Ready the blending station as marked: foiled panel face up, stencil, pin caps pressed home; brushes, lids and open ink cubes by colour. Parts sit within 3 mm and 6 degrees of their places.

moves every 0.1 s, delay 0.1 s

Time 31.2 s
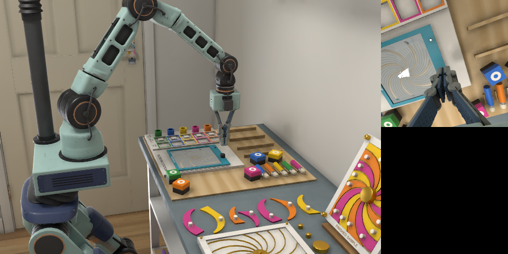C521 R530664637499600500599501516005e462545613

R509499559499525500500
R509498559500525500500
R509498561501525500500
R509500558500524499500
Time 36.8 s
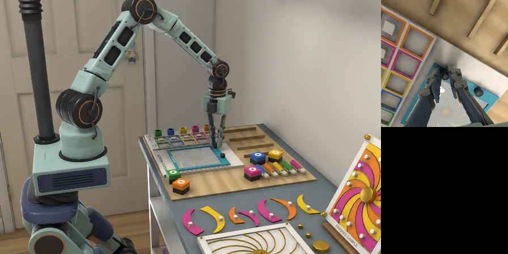C521 R524675652499600499587500450017e460550627

R500500500500500500507
hold
hold
hold
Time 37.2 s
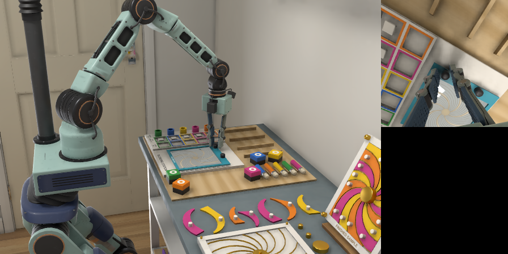C521 R524675652499600499587500450024e460550627

hold
R500495500
R500490499
R499490497
R497494495
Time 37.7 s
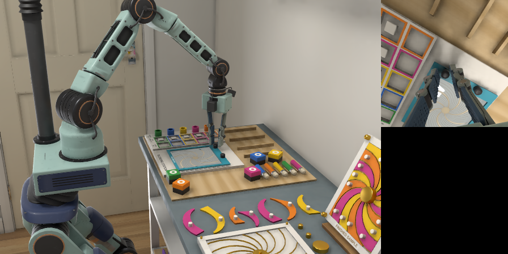C521 R524672651499600499587500450024e459549625

hold
hold
R500500500
R500500500500500500476
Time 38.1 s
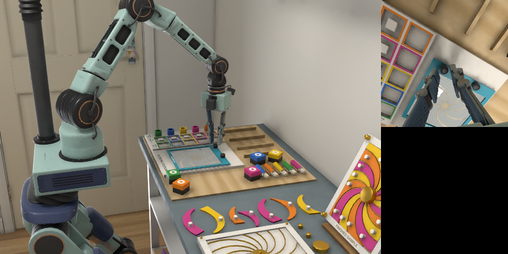C521 R523671650499600499587500450024e458548625

hold
hold
hold
hold
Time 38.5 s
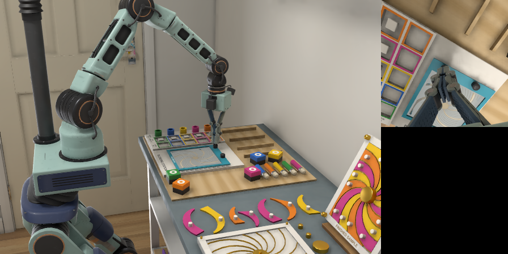C521 R523671650499600499587500450000e458548625

hold
R500502500
R500506500
R500510500
R500512500
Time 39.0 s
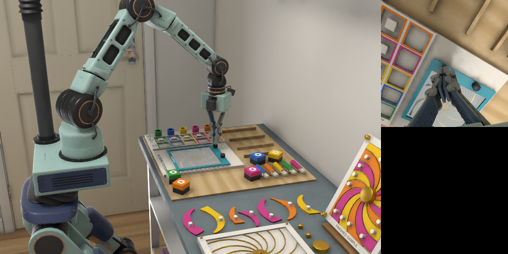C521 R523673650499600499587500450000e459549625

R500515500
R500519500
R500520500
R500521500
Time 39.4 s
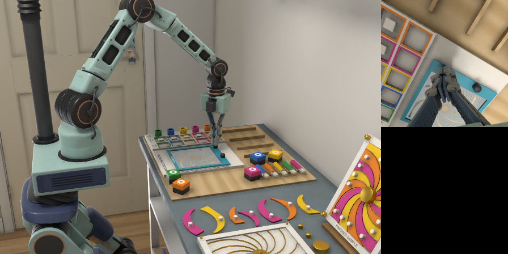C521 R523673650500600500587500450000e459549625

hold
hold
R500509500e500503505
R501497499499501501500e496499502
R506481494500508502500
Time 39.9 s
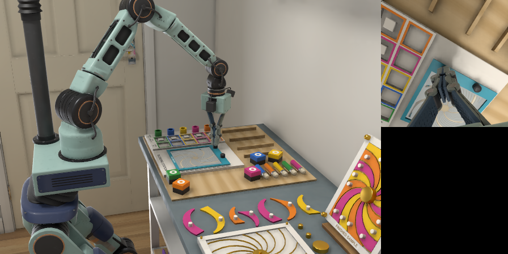C521 R523673650499600499586501449000e458549626

R512468487501516504522
R519475479502525506500
R523491476502532508500
R525498473502535508500
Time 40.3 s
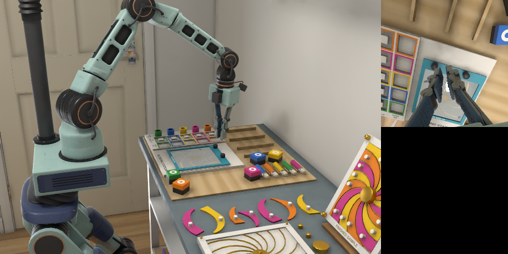C521 R529663644493600502568507427017e460548623

R526499472502535508500
R524499473503534508500
R525499473503534508500
R525498473502534508500e524517490
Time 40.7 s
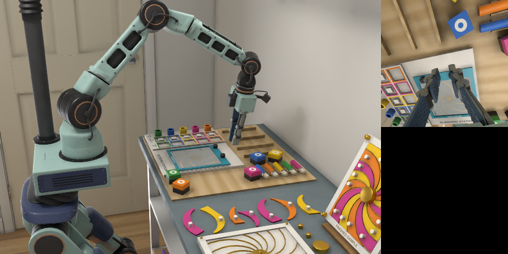C521 R540663631484598512520515403022e471554619

R526499473502534508500e523518489
R525499474502534507500
R525498473502534507500
R526498473502535508500
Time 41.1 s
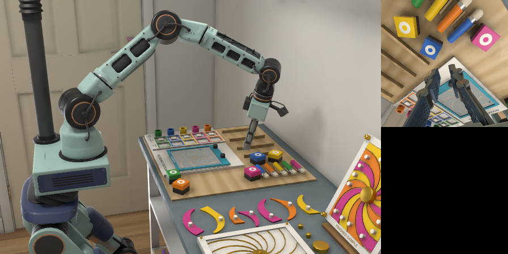C521 R551662620482595524467517407022e481562613

R526499473503535508500
R525499474503535507500
R525499473502535507500
R525504474502534508500
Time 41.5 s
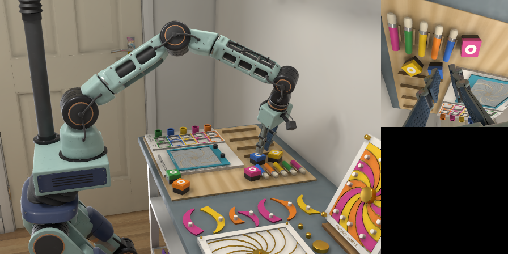C521 R562661608487592536422513439022e489569604

R524510475502531507500
R515517484502520504500
R506521493501509501500e507512499
R502515499500503500500
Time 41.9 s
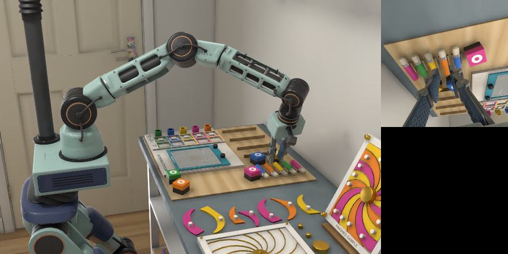C521 R570666599493590543404506472022e495575596

hold
hold
hold
R499503501
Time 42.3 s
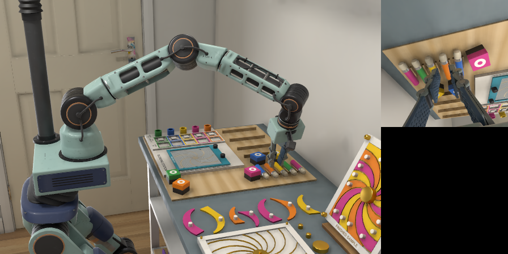C521 R571669599494590543404506473022e496578597

R499506502
R499507502
R499507501500501500500
R499512500
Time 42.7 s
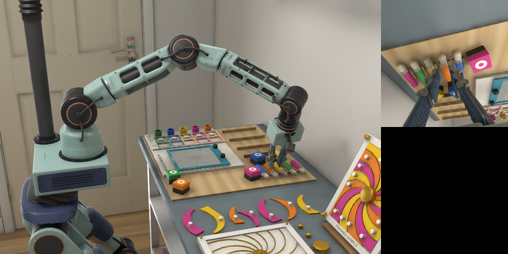C521 R570671599494590542404506473022e496578597

R500516500
R501515500
R502511500
R501506500
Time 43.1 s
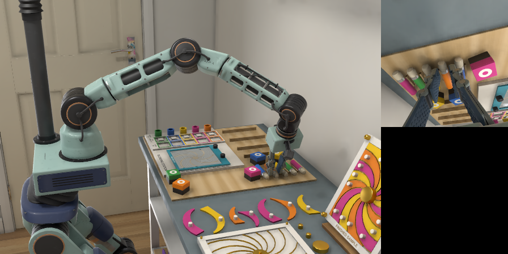C521 R570678599494590543404506474022e497581597

R500503500
hold
R500501501500500500492
hold
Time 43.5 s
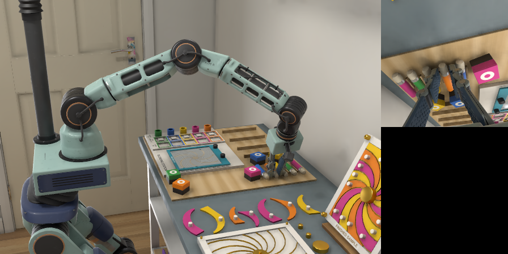C521 R570679599494590543404506474022e498581597

R500500500
hold
hold
R500500500500500500496
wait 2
R500487500
R499473502499500499500
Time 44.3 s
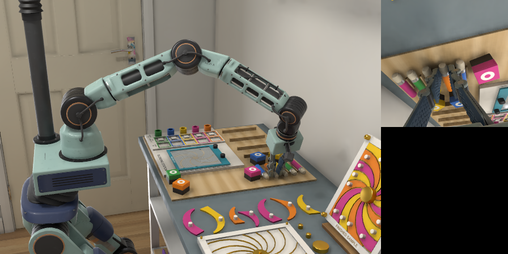C521 R570679599494590543404506474017e498581597

R493460512495499497500
R486456524490497495500
R477465539484496493500e456458551
R471483549480495491500
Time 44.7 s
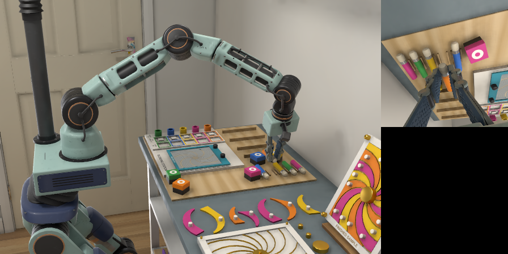C521 R566661607499594533405510471017e484564610

R469492555478494489500
R468494555477494488500
R468494556477494488500
R469495556478494489500e439507557
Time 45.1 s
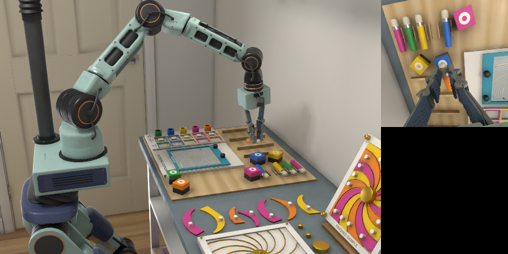C521 R553657630514599501410513459017e458555635

R469495556478494489500
R469495555478495488500
R469494557478494488500
R469494556478494488500
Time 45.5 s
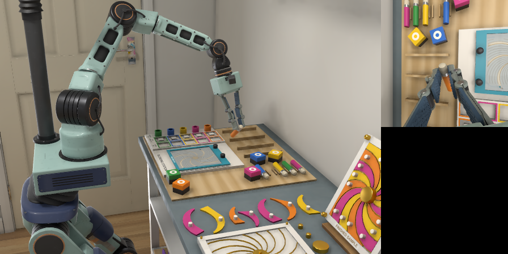C521 R540655654532590471416513447017e433566658

R468494556477494488500
R468494556477494488500
R469494556478495488500
R470496554479495489500
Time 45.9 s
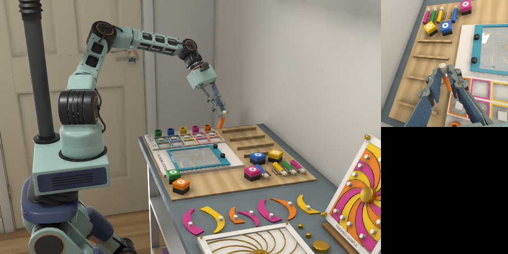C521 R528651676549571449423508437017e419583668

R472499549481495490500
R477505541483496492500
R486515525489498495500
R495523510495499498500
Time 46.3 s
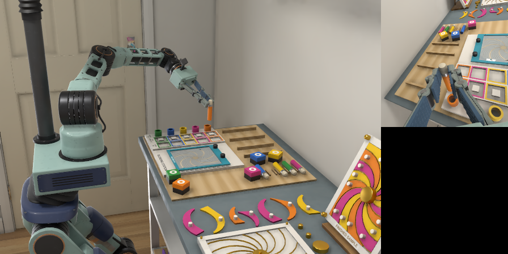C521 R515651700563544436429500430017e420609675

R500516501
hold
hold
hold
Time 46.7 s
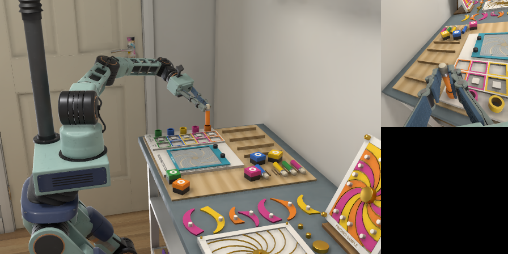C521 R515656701564541435429499429017e421611675

R501502500
R501504500
R500506500
R500505500
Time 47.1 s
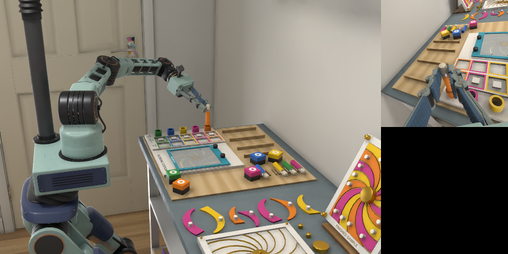C521 R515658701564542435429499430017e421612675

R500503500
hold
hold
hold
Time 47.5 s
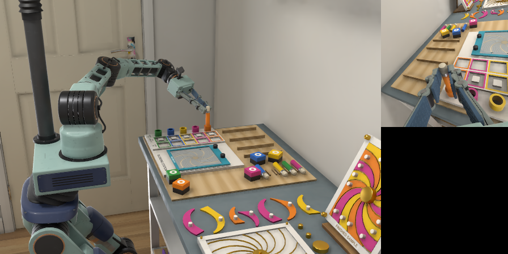C521 R515659701564542435429499430017e421613675

R500504500
R500509500
R500511500
R500509500
R500505500
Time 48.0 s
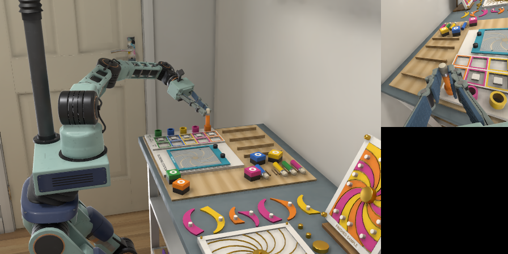C521 R515662701564542435429499430017e422615675

R500502500500500500510
R500500500500500500508
hold
hold
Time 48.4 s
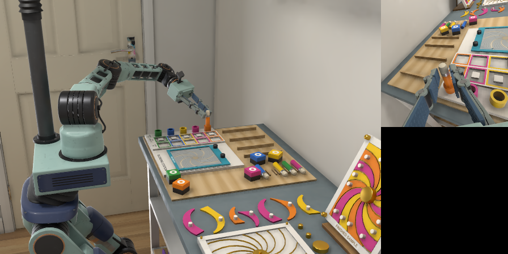C521 R515663701564542435429499430026e422615675

hold
hold
R496487503
R494473505501500501500e494488499
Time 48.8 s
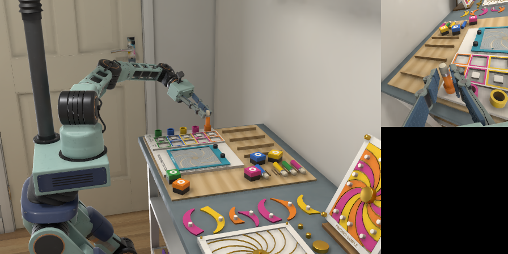C521 R515661701564542435429499430025e422614675

R501461496504501502500e491473498
R513458481508502504496
R525474462514504508500
R532499450519505511500
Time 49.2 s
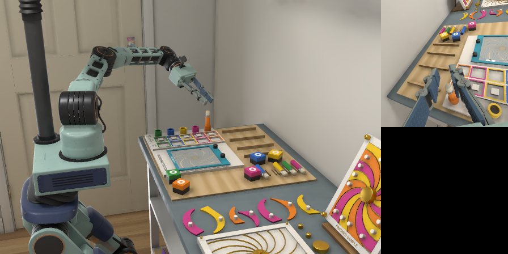C521 R519646693558554439427503432021e418597673

R537510443522506512500
R536510443523506512500
R536509444523506512500e533452474
R536509446522505512500
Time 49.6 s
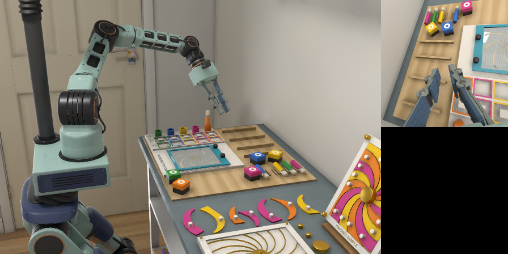C521 R533650671544578455421510440021e423579666

R538509444522506512500
R537509444522506512500
R537508443523506512500
R537507445523505512500
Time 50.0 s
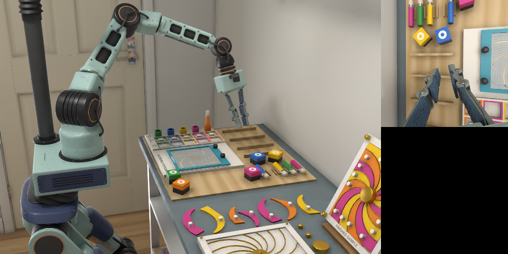C521 R549655647524595482413513452021e445562650

R537507446522505512500e563499448
R538508444522506512500
R537509444522506512500
R536509445522506511500
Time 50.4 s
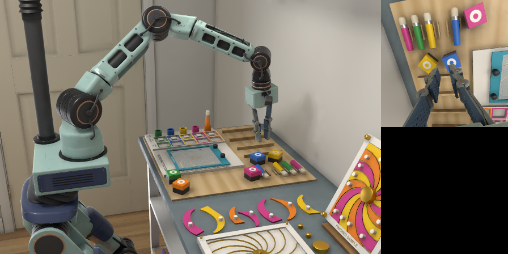C521 R566658620504598518407510465021e480564619

R533512450520505510500
R527516459516504508500
R515521475510503505500
R506525488
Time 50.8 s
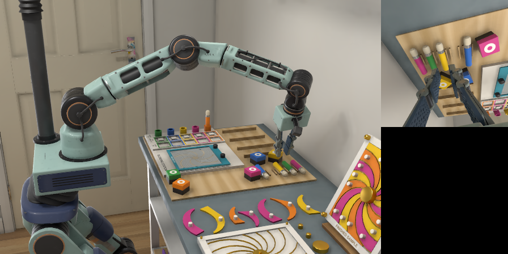C521 R578665602494591541404506474021e498582595

R501517498501501500500
hold
R500501499
hold
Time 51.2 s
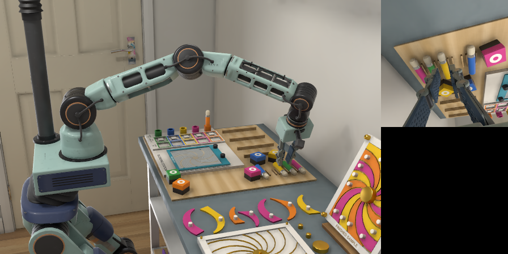C521 R578669601494590543404506474021e499584594

R500502500
R501508500
R501516501
R501518501
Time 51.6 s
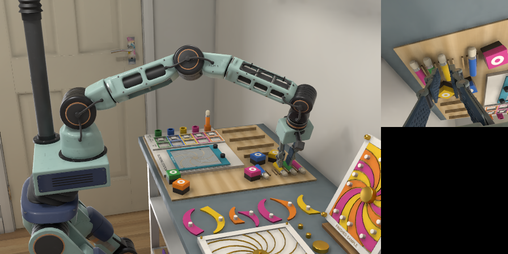C521 R578673602494590542404506474021e500586594

R501515500
R501512500
R501508500
R500504500
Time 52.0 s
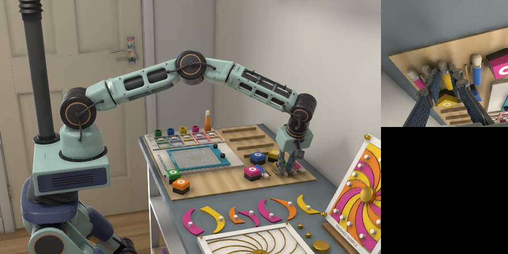C521 R579678602494590542404506474021e501588594

R500502500
R500501500
R500501500500500500492
hold
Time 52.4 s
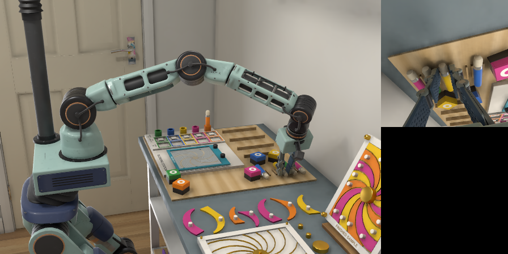C521 R579679602494590542404506474021e501589594

hold
hold
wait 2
R500488500e497495503
R498475502499500499500e495486508
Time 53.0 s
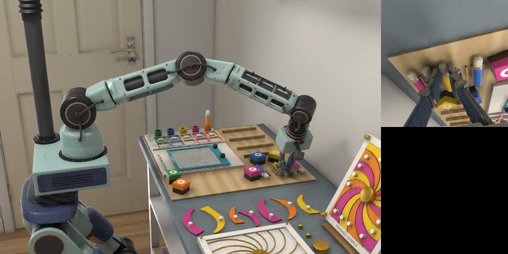C521 R579677602495590542403506475017e501588594

R489464511495499497500
R478461523490498495500
R467471534485496493500
R459486541482495492500
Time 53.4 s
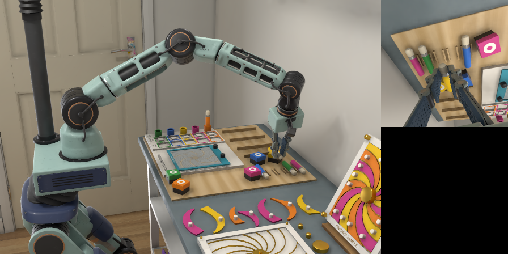C521 R570662611501595530405510471017e488568610

R456494544480495491500
R455494544479495490500
R455493545479494490500e433482552
R456493544480494490500e434493549
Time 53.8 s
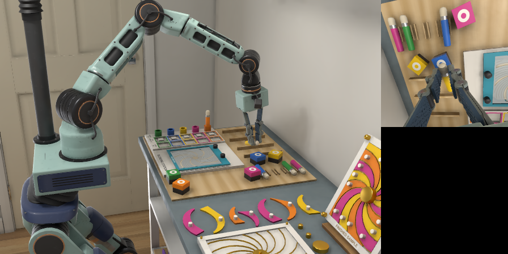C521 R551660630515599501410514459017e460555633

R456494545480495490500e433502547
R457494544480496490500e435513544
R457494546480495490500e433522543
R457493545480495490500
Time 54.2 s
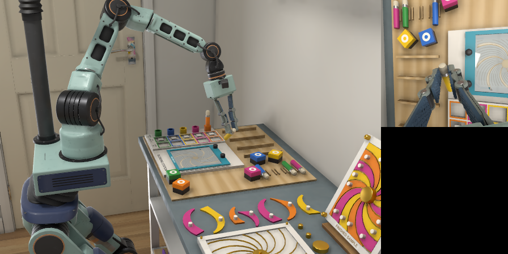C521 R534657647529593477415514450017e438556648

R457493544480495490500
R455493545480495490500
R457494545480495490500
R456494546480495490500
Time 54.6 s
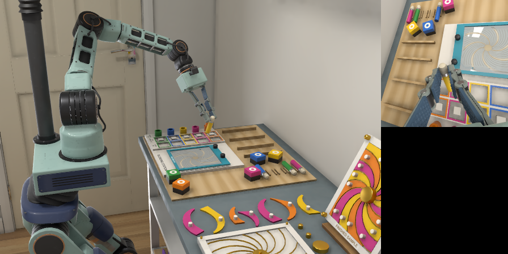C521 R516653667545577454421510440017e411570662

R456494545480495490500
R457494543481495490500
R463499538483496491500
R469505532486497493500
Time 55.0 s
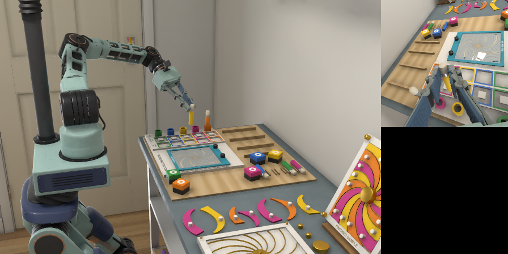C521 R495650689561549438428502431017e394595670

R482514519491498496500
R492521508496499499500
R499516501
hold
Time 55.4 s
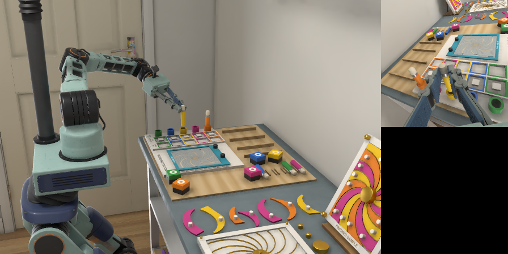C521 R490656694564541435429499429017e393603671

hold
hold
R500503500
R501505501
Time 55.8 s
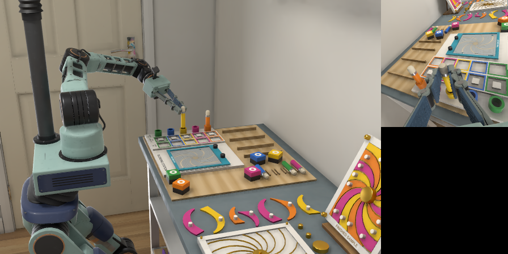C521 R490657694564542435429499430017e394604672

R501505501
R500505500
hold
hold
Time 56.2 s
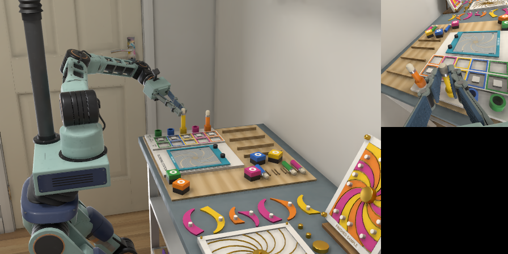C521 R490659694564542435429499430017e394605672

R500500500
hold
R500501500
R500505500
R500509500e499509501
R500510500
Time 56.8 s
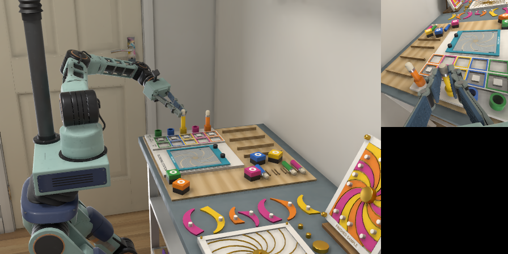C521 R490660694564542435429499430017e394606672

R500508500
R500505500
R500502500500500500510
R499500500500500500507
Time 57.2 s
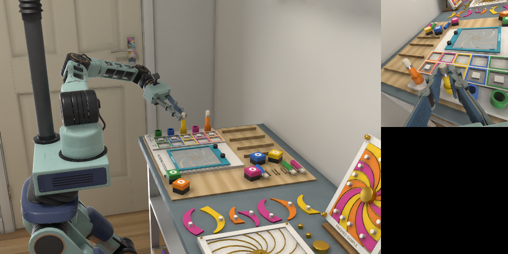C521 R490663694564542435429499429017e394609672

hold
R500500500
hold
hold
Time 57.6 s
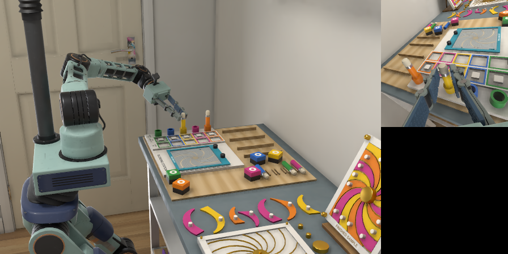C521 R490663694564542435429499429024e394609672

hold
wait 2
R496488504
R495474506
R503460498504501502500
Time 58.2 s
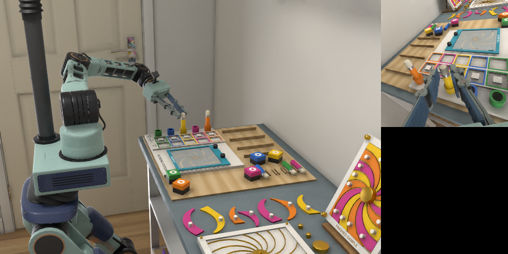C521 R489659695564542435429499429024e394608672

R517457484507502504497
R532474469513503507500
R543498460517505509500
R549508455519506510500
